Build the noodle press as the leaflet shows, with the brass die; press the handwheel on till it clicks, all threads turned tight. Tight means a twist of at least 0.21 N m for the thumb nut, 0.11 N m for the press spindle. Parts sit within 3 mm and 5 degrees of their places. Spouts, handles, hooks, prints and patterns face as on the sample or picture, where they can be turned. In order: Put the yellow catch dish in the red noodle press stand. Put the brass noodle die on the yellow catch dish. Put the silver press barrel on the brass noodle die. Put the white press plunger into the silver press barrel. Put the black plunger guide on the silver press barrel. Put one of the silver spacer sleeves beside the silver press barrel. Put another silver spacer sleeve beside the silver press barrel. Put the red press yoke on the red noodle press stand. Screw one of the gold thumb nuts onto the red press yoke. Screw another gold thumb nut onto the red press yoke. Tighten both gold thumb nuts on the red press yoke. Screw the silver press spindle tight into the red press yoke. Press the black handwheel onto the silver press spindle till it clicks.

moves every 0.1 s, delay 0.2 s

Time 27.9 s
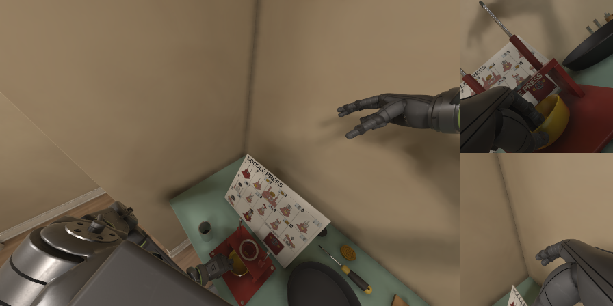C544 R563546322430567524534502594080t513489603i520589604m505590605r492533556l482532550e623554234 L500691282545587521423550459000t513469604i520457605m505456605r491464547l482465543e418612293

hold
hold
hold
Lt502490497m500504498
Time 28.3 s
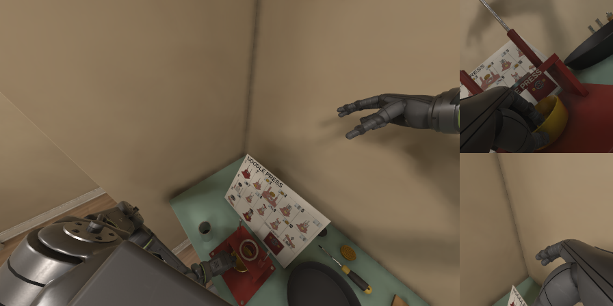C544 R563546322430567524534502594080t513489603i520589604m505590605r492533556l482532550e623554234 L502693284546586521424551460000t514469604i520457605m505457604r491464547l482465543e421613294

hold
Lt501495499i499504499m500502499
Lt500501500i500501500m499500500
Li500499500m500499500
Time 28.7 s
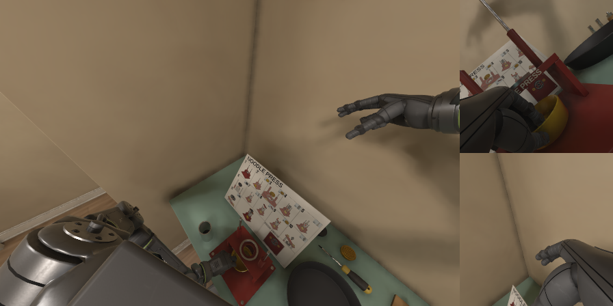C544 R563546322430567524534502594080t513489603i520589604m505590605r492533556l482532550e623554234 L502693284546586521424551460000t513469604i520457605m505456605r491464547l482465543e421613294

Lt500502500
Lt500502499i500498499m500498499
Lt500503500i500497500m500497500
Lt500504500i500496500m500496500
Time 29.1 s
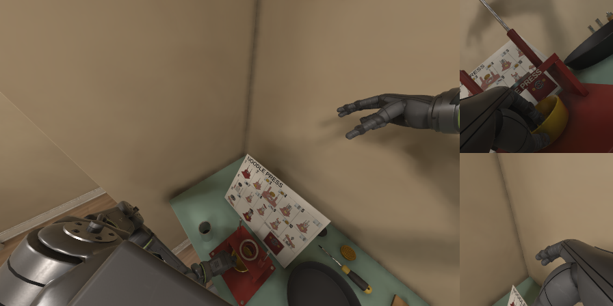C544 R563546322430567524534502594080t513489603i520589604m505590605r492533556l482532550e623554234 L502693284546586521424551460003t513471604i521455605m505455605r491464547l482465543e421613294

Lt500502500i500494500m500496500r500500501l500500501
Lt500500501m500496500r500501503l500501503
Lt500499500r501503504l501502504
Li499499500r500501505l501501504
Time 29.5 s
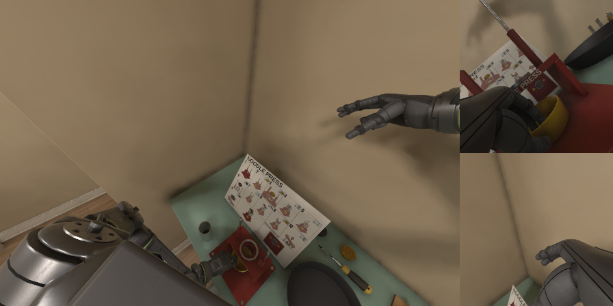C544 R563546322430567524534502594080t513489603i520589604m505590605r492533556l482532550e623554234 L502693284546586521424551460011t513474604i521450605m505450605r491464548l482465543e421613294

Ll500500503
L500498499r500500503l500500502
L500494499r500500502
L498490497r500500502l500500501
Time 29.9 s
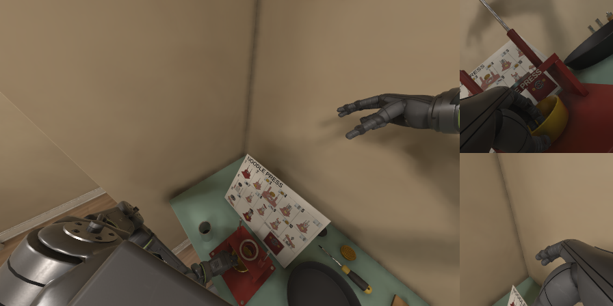C544 R563546322430567524534502594080t513489603i520589604m505590605r492533556l482532550e623554234 L502693284546586521424551460012t513473604i520448605m505448605r491466553l482467548e421613294

L496488492501501500500l500500501
L493489486502501499500
L489493480503501499500
L489500479
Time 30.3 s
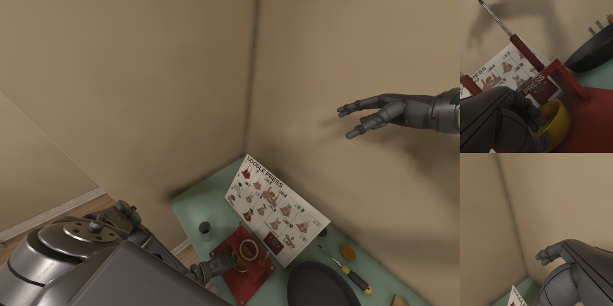C544 R563546322430567524534502594080t513489603i520589604m505590605r492533556l482532550e623554234 L502690283546586521424551460012t513473604i520448605m505448605r492466555l482467549e419612295

L491507482502501499500l501500501
L494512487
L496514493
L498511496
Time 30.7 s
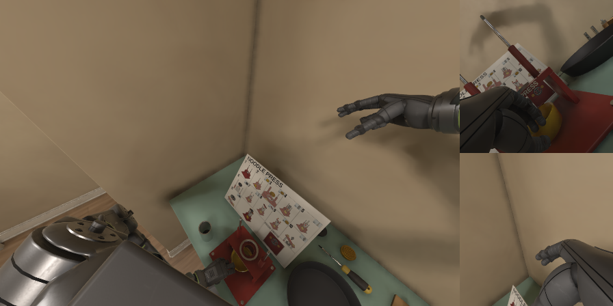C544 R563546322430567524534502594080t513489603i520589604m505590605r492533556l482532550e623554234 L499690277547585523424553462012t513473604i520448605m505448605r492466555l482467550e418613292

L499507498
hold
hold
hold
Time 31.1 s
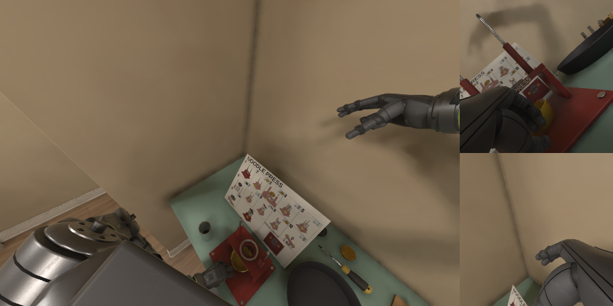C544 R563546322430567524534502594080t513489603i520589604m505590605r492533556l482532550e623554234 L498693276548585523424553463012t513473604i520448605m505448605r492466555l482467550e419615290

L499500504
L499500508
L501500511
L505500510
L508499508
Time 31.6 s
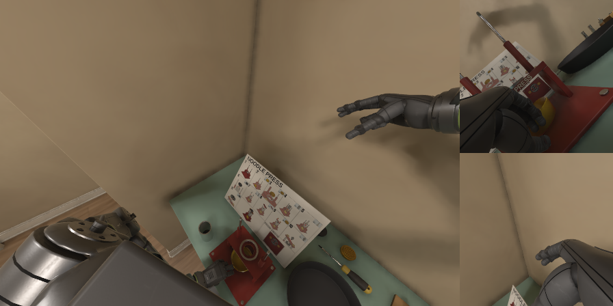C544 R563546322430567524534502594080t513489603i520589604m505590605r492533556l482532550e623554234 L498694277548585523424553463012t513473604i520448605m505448605r492466555l482467550e419614291

L511499507
L511499507
L511500507
L510500506
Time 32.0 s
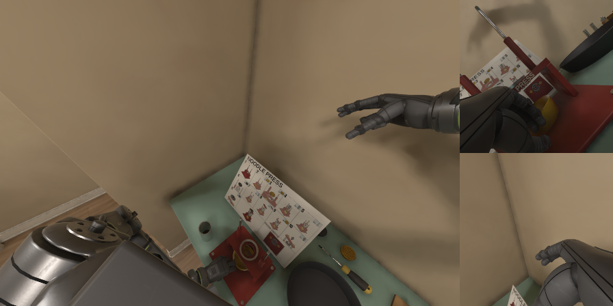C544 R563546322430567524534502594080t513489603i520589604m505590605r492533556l482532550e623554234 L501693280548585523424553463012t513473604i520448605m505449605r492466555l482467550e420614292

L508500504
L505499502
Lm500499501
L501499500
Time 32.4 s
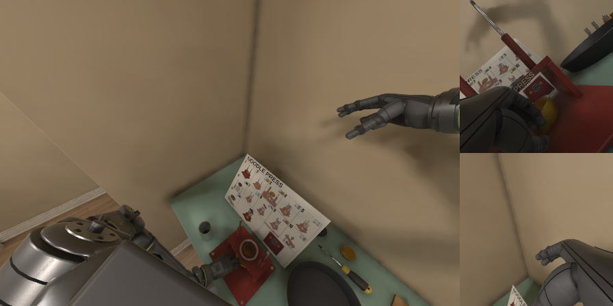C544 R563546322430567524534502594080t513489603i520589604m505590605r492533556l482532550e623554234 L504694282548585523424553463012t513473604i520448605m505449605r492466555l482467550e422615292

hold
hold
hold
R501505499501500499500t500505501i500492501m500495500 L495499496e499499502
R503513500502499497500 L490496492e495497501
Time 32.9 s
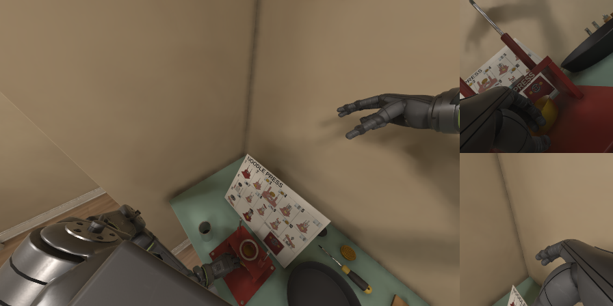C544 R563546322430567524534502594080t513489603i520589604m505590605r492533556l482532550e623554234 L505693282548585523424553463012t513473604i520448605m505448606r492466555l482467550e422615293

R506527500504498494500t500504501i500494500m500495500 L482489486e487493500
R510540501505496491500t500505500i500498500m500495500 L477479481e479488499
R513552501507495488500t500506501i500498500m500498500 L474466479499500501500e470480501
R516560500509494486500t500522501i500489501m500490500r500501498l500501499 L475454481e466473504
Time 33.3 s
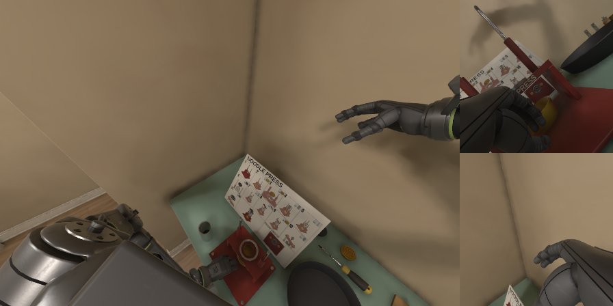C544 R564552322432569525533499594075t513494604i520581605m505584605r492533556l482532550e624556233 L501691280548585523424553463012t513473604i520448605m505448606r492466555l482467550e421614293

R518564498511494483500t500504500i500498500m500497500r500501500l500501500 L483443488
R519565496512494481500t500496499i500503500m501500500 L493437494
R520564494512494480500m500503500r500500501l500500501 L501437499501500499500
R521562491511494480500 L505442502
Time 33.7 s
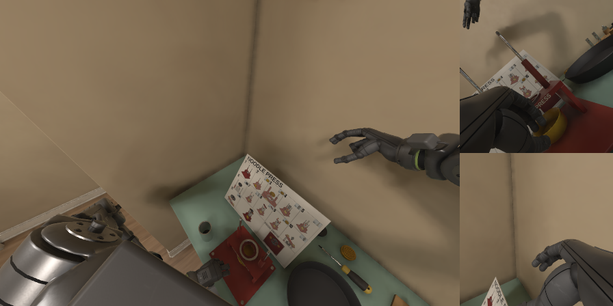C544 R570571323442576528525484595057t513507605i520575606m505578605r492534555l482533550e625563226 L494677275546586522423551462012t513473604i520448605m505448606r492466555l482467550e411607294

R523561487511495480500 L506455503
R524560483510496479500 L505468503
R527559480509497479500 L503481501
R528558477507497480500 L501491500501500499500
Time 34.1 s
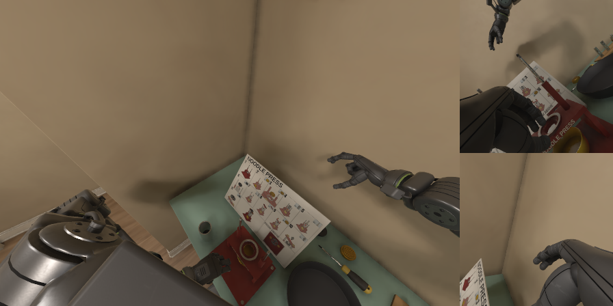C544 R578592320458584536514467593068t513499604i520580606m505580605r492534556l482533550e625568216 L495659275546586523423552462012t513473604i520448605m505448606r492466555l482467550e403598295

R530556475505498482500
R532554473503499483500
R534553472501500485500
R535552471498500486500
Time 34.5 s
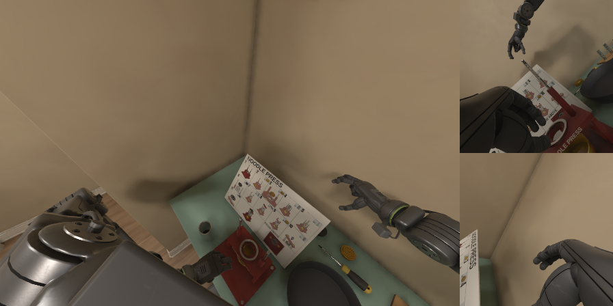C544 R588611314476588542503458591068t513499604i520580606m505580605r492534556l482533550e624571206 L496656276547585523423552463012t513473604i520448605m505448606r492466555l482467550e402597296

R536551472496501488500
R537551473494502490500
R538551475492503492500
R538552477490503493500
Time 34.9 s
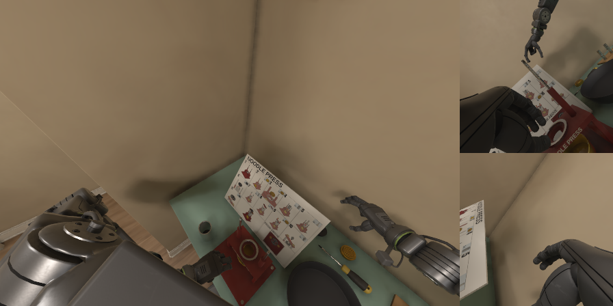C544 R600628305489591540497459591068t513499604i520580606m505580605r492534556l482533550e623572199 L496656276547585523424553463012t513473604i520448605m505448606r492466555l482467550e402597296

R538553480488503495500
R538554484487503496500
R537556488486503497500
R535557492486503497500
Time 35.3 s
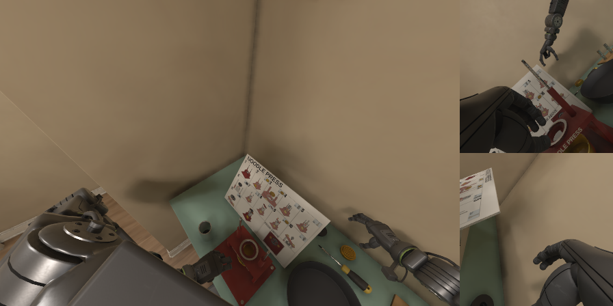C544 R613646298496595530498470595068t513499604i520580606m505580605r492534556l482533550e622573198 L496656276547585523424553463012t513473604i520448605m505448606r492466555l482467550e402597296

R532559496485503498500
R529559499485503498500
R525557501485502498500
R519553502486502498500
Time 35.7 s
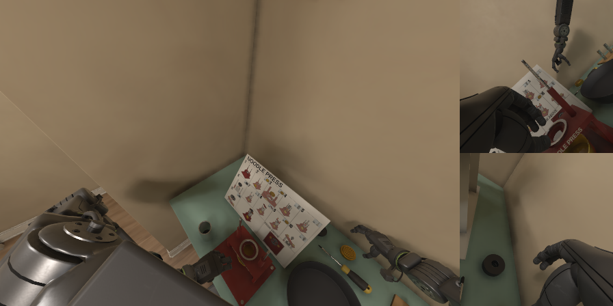C544 R624666295498599515500485599068t513499604i520580606m505580605r492534556l482533550e623575209 L496656276547585523424553463012t513473604i520448605m505448606r492466555l482467550e402597296

R513541503
R507529501
R502516499498500499500 L499499499
R499508498 Le502499504
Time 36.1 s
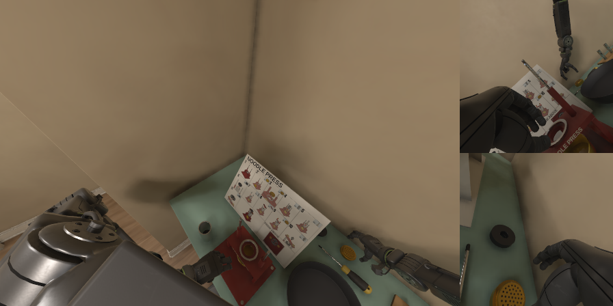C544 R630682295500600502502498600068t513499604i520580606m505580605r492534556l482533550e621578228 L496656275547585523424553463012t513473604i520448605m505448606r492466555l482467550e402597295

hold
hold
hold
hold
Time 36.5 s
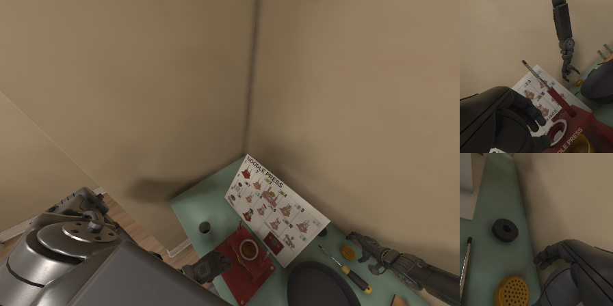C544 R631685295500600500502500600068t513499604i520580606m505580605r492534556l482533550e619580232 L496656276547585523424553463012t513473604i520448605m505448606r492466555l482467550e402597296

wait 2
R499499498
R498498498
hold
R499499499
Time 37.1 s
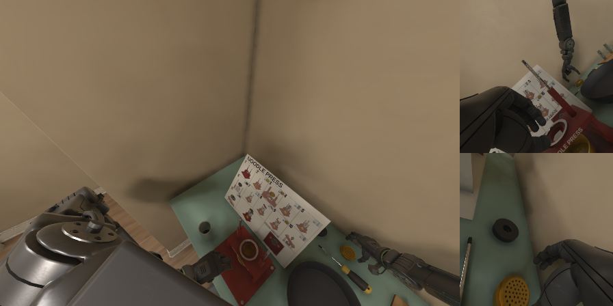C544 R630685295500600500502500600068t513499604i520580606m505580605r492534556l482533550e619580232 L496656276547585523424553463012t513473604i520448605m505448606r492466555l482467550e403597296

hold
hold
hold
R499503499
R500508498e496507501
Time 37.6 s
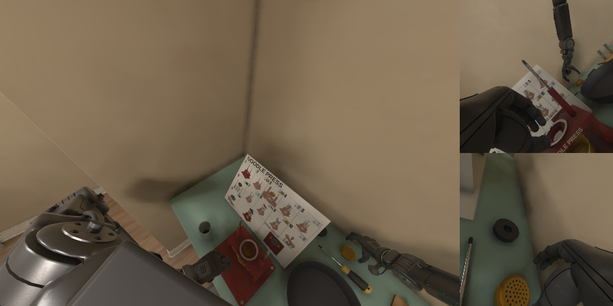C544 R630685295500600500502500600068t513499604i520580606m505580605r492534556l482533550e619580232 L496656276547585523424553463012t513473604i520448605m505448606r492466555l482467550e403597296

R500514498e494514504
R500518498
R500520499
R500520499
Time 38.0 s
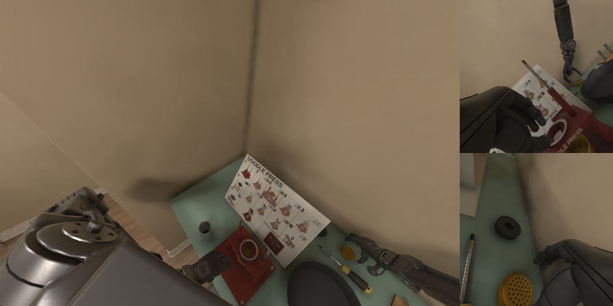C544 R630688295500600500502500600068t513499604i520580606m505580605r492534556l482533550e618582232 L496656276547585523424553463012t513473604i520448605m505448606r492466555l482467550e403596296

R499518499
R499514499
R499509499
hold
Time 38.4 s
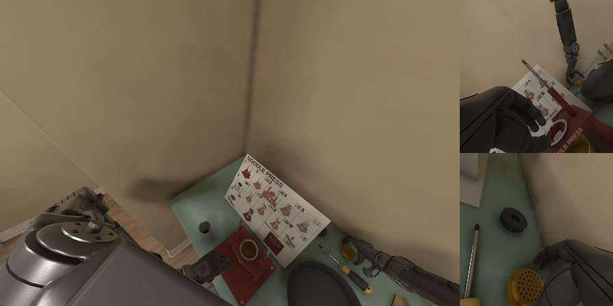C544 R631694294500600500502500600068t513499604i520580606m505580605r492534556l482533550e615588235 L496656276547585523424553463012t513473604i520448605m505448606r492466555l482467550e402596296

hold
hold
hold
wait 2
R500499500
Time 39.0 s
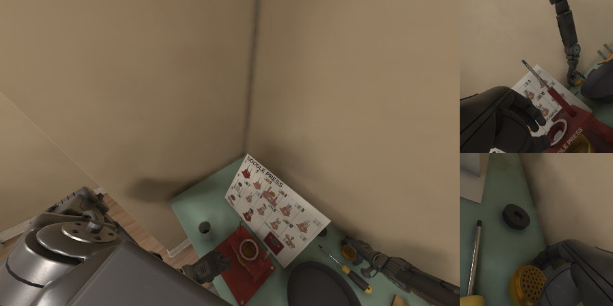C544 R630696294500600500502500600068t513499604i520580606m505580605r492534556l482533550e613590236 L496656276547585523424553463012t513473604i520448605m505448606r492466555l482467550e402596296

hold
hold
R500499499
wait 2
Rt500505500i500496500m500495500
hold
Rt500505500m500495500
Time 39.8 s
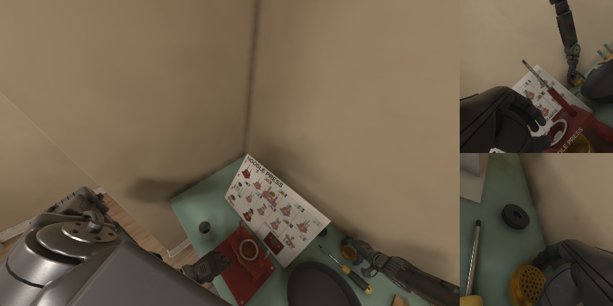C544 R631696295500600500502500600068t513499604i520580606m505580605r492534556l482533550e613590236 L496656276547585523424553463012t513473604i520448605m505448606r492466555l482467550e403596296

Rt500505500i500496500m500495500
Rt500505500m500495500
Rt500505500i500496500m500495500
Rt500499500i500496500m501500500
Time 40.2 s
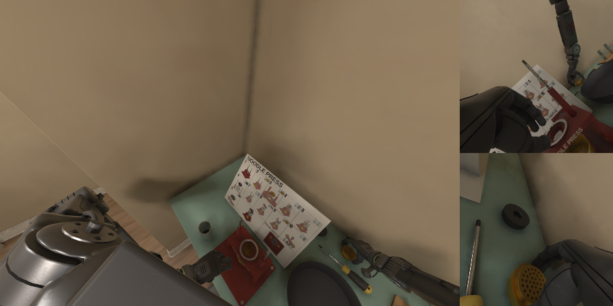C544 R631696295500600500502500600056t513505604i520574606m505573605r492534556l482533550e613590236 L496656276547585523424553463012t513473604i520448605m505448606r492466555l482467550e403596296

Rt500501500i500501500m500499500
Rt500509500i500498500m500496499r500500499l500500499
Rt501518499i500494500m500492499r500500497l500500498
Rt501522497i499490499m500490498l501500498
Rm500490498l501500498
Ri499490499m500488498r500500498l501500498
Rr500500498
Rr500500498l500500498
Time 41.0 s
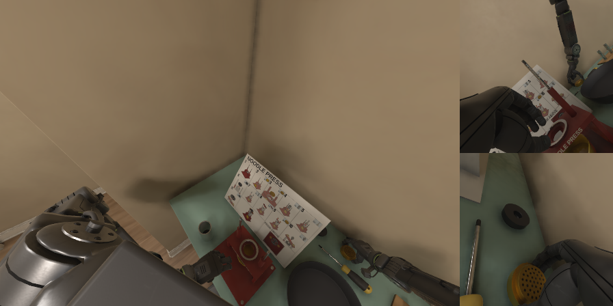C544 R631696295500600500502500600052t513508604i520572605m505572605r492534553l482533548e613590237 L496656276547585523424553463012t513473604i520448605m505448606r492466555l482467550e402596296

Rr500500498l500500498
hold
Rr500500498l500501498
R499498499
R499492499
R499484499t502520498r500501499l500501499
R497469497500498500500
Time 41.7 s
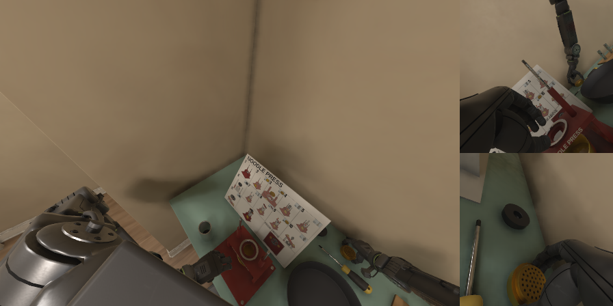C544 R631696294500600500502500600052t513508604i520572605m505572605r492534549l482534544e613590236 L496656275547585523424553463012t513473604i520448605m505448606r492466555l482467550e402596296

R492456493500495500500
R483445486500492500500
R472442479500489500500m500490498r500501499
R462444474500487501500
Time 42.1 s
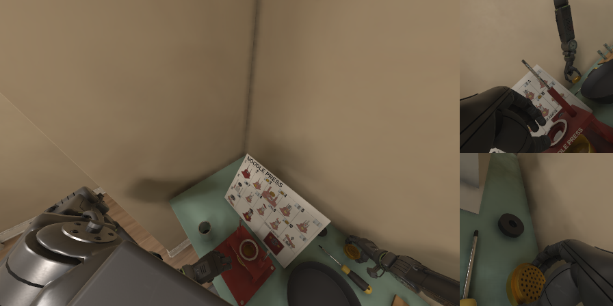C544 R630687293501600500499500600052t514507605i520572605m505571605r492535548l482535543e618583232 L496656275547585523424553463012t513473604i520448605m505448606r492466555l482467550e402596296

R455448472500486501500
R449452473500485501500
R444456474500484501500
R440459478500483501500
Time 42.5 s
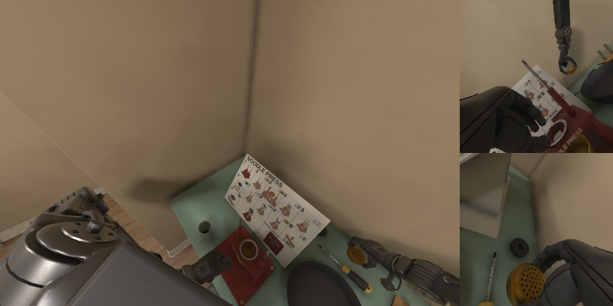C544 R619669286501600500485500599052t514507605i520572605m505571605r492536547l482535543e624569219 L496656276547585523424553463012t513473604i520448605m505448606r492466555l482467550e402596296

R437463482500482501500t500521497e501481483
R435466488500480501500e500489490
R433469493499479501500e500495498
R432472501499477501500e500502509
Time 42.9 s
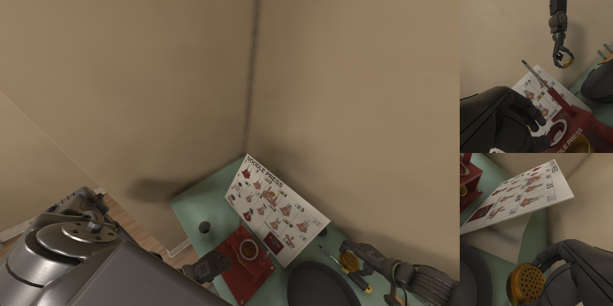C544 R601656279501600501467500595052t513507605i520572605m505571605r492536547l482535543e626560210 L496656276547585523424553463012t513473604i520448605m505448606r492466555l482467550e402596296

R431476507499476501500e500507521
R431481514500475501500e498514534
R432485519500475501500e497512546
R434489522500475501500e493511557
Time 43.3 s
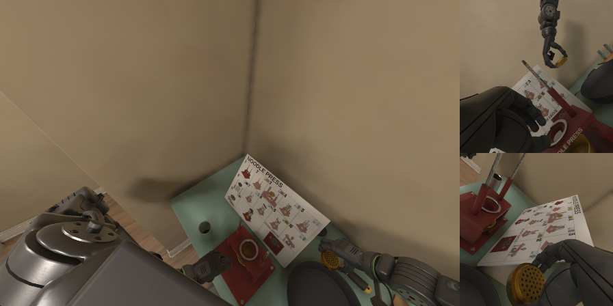C544 R579648280501600500445501583052t513507605i520572605m505571605r492536547l482535543e626560211 L496656276547585523424553463012t513473604i520448605m505448606r492466555l482467550e403597297

R436493525500475501500e487507568
R437498525500475501500e481504573
R437503525500475501500e474502576
R436508521501475500500e467505574
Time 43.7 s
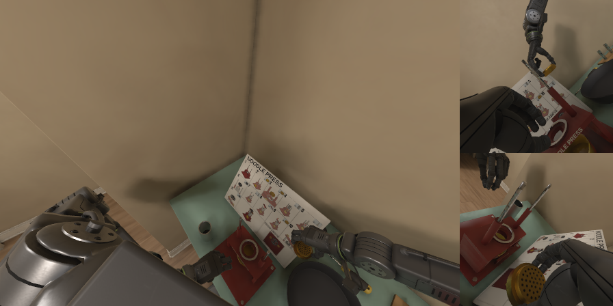C544 R559645288501600500424501565052t513507605i520572605m505571605r492536547l482535543e624564228 L496656276547585523424553463012t513473604i520448605m505448606r492466555l482467550e403597296

R435513517501475500500e461506571
R435519510501475500500
R437525502501476501500
R445532494500478501500
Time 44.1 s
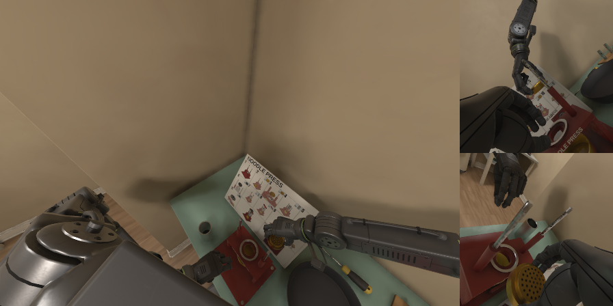C544 R538649295501600500409501541052t513507605i520572605m505571605r492536547l482535543e615565251 L496656275547585523424553463012t513473604i520448605m505448606r492466555l482467550e403596296

R456536489500480501500e461528531
R472533490501486500500e474530514
R486526494501492500500e485526504
R495516496
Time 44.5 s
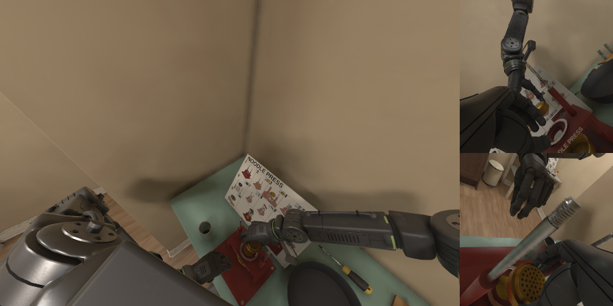C544 R521659294500600499401500517052t513507605i520572605m505571605r492536547l482535543e601571267 L496656275547585523424553463012t513473604i520448605m505448606r492466555l482467550e403596296

hold
hold
hold
hold
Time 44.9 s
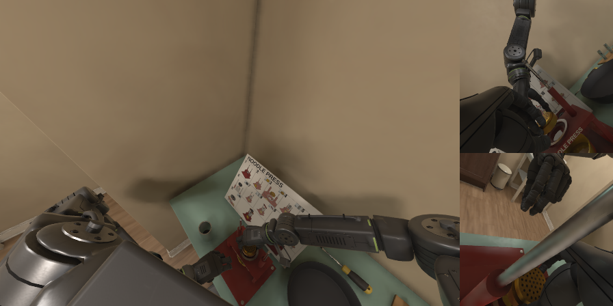C544 R519665293500600500401500512052t513507605i520572605m505571605r492536547l482535543e597578269 L496656275547585523424553463012t513473604i520448605m505448606r492466555l482467550e403596296

hold
hold
R501498498
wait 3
R501504498500500501500
R502509498501500501500
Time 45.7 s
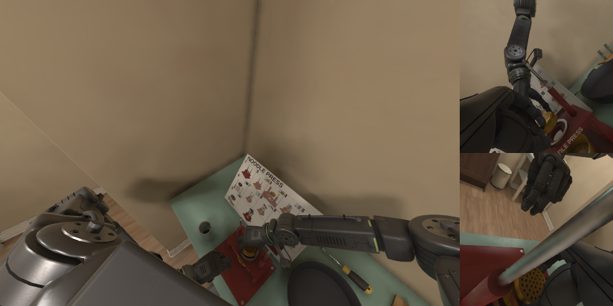C544 R519665293500600500401500512052t513507605i520572605m505571605r492536547l482535543e597578268 L496656275547585523424553463012t513473604i520448605m505448606r492466555l482467550e403596296

R502513497
R501513497501500501500
R501512498
R500509499
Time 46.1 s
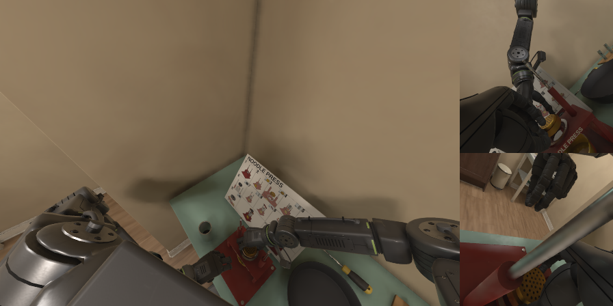C544 R519668293499600501401499512052t513507605i520572605m505571605r492536547l482535543e597580268 L496656275547585523424553463012t513473604i520448605m505448606r492466555l482467550e403596296

R500505499
hold
hold
hold
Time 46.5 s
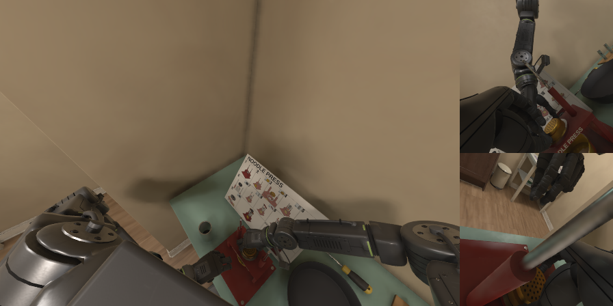C544 R519671293499600501401499512051t513508605i520572605m505572605r492536547l482535543e596582267 L496656275547585523424553463012t513473604i520448605m505448606r492466555l482467550e403596296

hold
R501499498t500510499i500495500m500494499 Lt499506500i500494500m500494499
Rt501500500i500499500m500499500 Lt499512500i500488500m500489499
Rt500499500i500501500m500501500 Lt500516500i500484500m500484500
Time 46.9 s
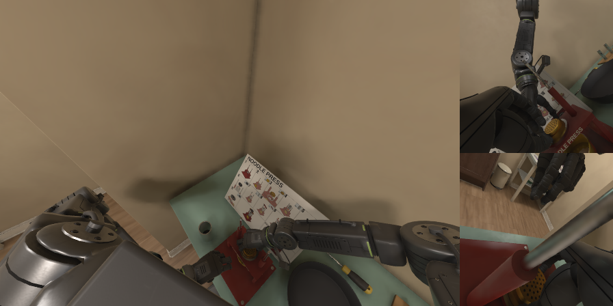C544 R519672293499600501401499512052t513508605i520572605m505572605r492536547l482535543e596582267 L496656275547585523424553463013t513473604i520448605m505447606r492466555l482467550e403596296

Rt500499500i500502500m500501500 Lt500518500i500482500m500483500
Rt500498500i500502500m500502500 Lt500518500i500483500m500483500
Rt500498500i500503500m500502500
R500500499t500493500i500507500m500508500r500500502l500499502
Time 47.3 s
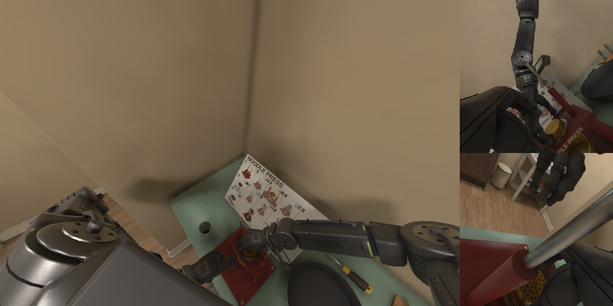C544 R520672293499600501401499512056t513506604i520574605m505574605r492536547l482535543e596582267 L496656275547585523424553463050t513492604i520429605m505429605r492466555l482467550e403596296

Ri500505500m500506500r500499503 Li500498500
Rm500503500r500497504l500498505
Rr500499505l500499503
Rl500500503
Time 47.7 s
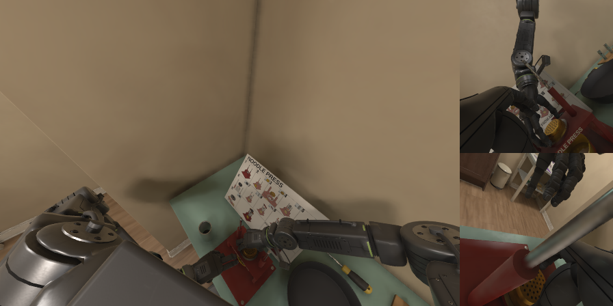C544 R520672293499600501401499512068t513499605i520580605m505581605r492535550l482534545e596582267 L496656275547585523424553463068t512501604i520420605m505420605r492466555l482467550e403596296

Rr500501503
R500496498r500500502l501500502 L499500502
R500490498 L496502508501499502500
R503480499502501501500 L491503519501496505500
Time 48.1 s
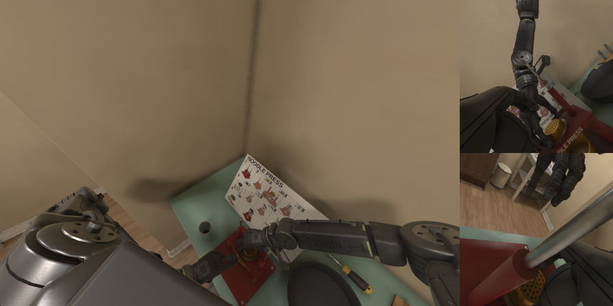C544 R520672293499600501401499512069t513498604i520580605m505580605r492534554l482534549e596582267 L496656275547585523424553463069t512501604i520420605m505420605r492466555l482467550e403596296

R507470501504503502500 L484505532502492508500
R516461504507507503500 L479506542502488512500
R528455508510510505500 L477504548502485515500
R536452514513513506500 L477502549501482516500
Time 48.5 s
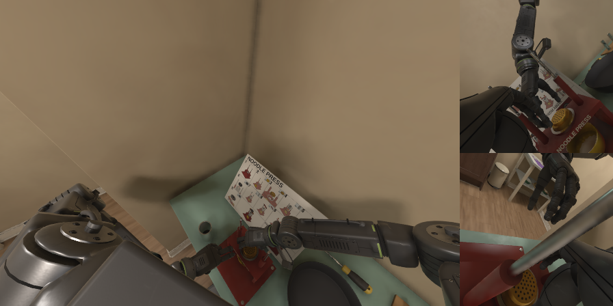C544 R521665293498600504401497514069t513498604i520580605m505580605r492534555l482533550e599580266 L492657283541587526423549459069t512501604i520420605m505420605r492466555l482467550e401594297

R540450518514515507500 L477500548500481517500
R537450521514516507500 L476500546497482517500e497482510
R532450524514517507500 L475500544492483516500
R527451526514518506500 L475502540487487513500
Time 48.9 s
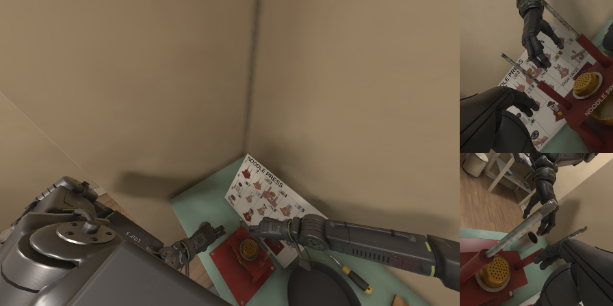C544 R531650299493598518405488527069t513498604i520580605m505580605r492534555l482533550e611574254 L484658299520592533424535445069t512501604i520420605m505420605r492466555l482467550e398588298

R522452529514519505500 L477504532482492510500
R518452531514520503500 L481508524479497506500
R515451533513521502500 L486513516478500504500
R515450535512521501500 L491516509482501502500
